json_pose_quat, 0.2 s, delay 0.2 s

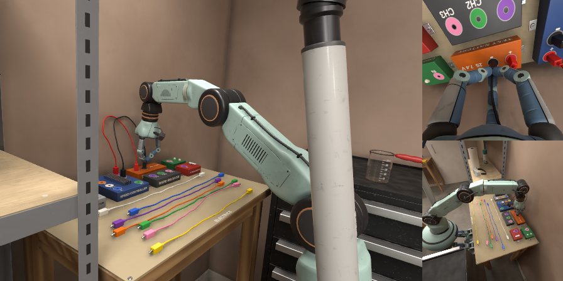R 649 -149 71, 13 -2 -99, 69 72 7, 1, tips 0 -9 145, 7 4 145, -8 5 145. Base. Camera -112 595 356, 53 -83 -19, -83 -55 8
{"arm": {"position": [0.649, -0.149, 0.071], "rotation": [0.063, 0.376, 0.924, 0.014], "gripper": 0.001, "thumb": [0.000, -0.009, 0.145], "index": [0.007, 0.004, 0.145], "middle": [-0.008, 0.005, 0.145]}, "base": [0.000, 0.000, 0.000]}

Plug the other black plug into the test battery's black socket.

{"arm": {"position": [0.650, -0.149, 0.061], "rotation": [0.061, 0.377, 0.924, 0.015], "gripper": 0.000, "thumb": [0.000, -0.006, 0.144], "index": [0.003, 0.002, 0.143], "middle": [-0.002, 0.001, 0.142]}}
